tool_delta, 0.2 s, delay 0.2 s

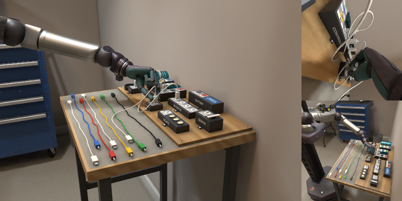R 6 323 920, 31 66 -68, 95 -22 22, 0, tips 8 38 123, 16 59 126, 7 45 63, -10 43 56, -22 42 51. Base. Camera 1190, -1 34 94, 100 2 0

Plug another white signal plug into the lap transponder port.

R502496508502502499500t509522492i505475489m500500500r500500500l501499500 B500500500
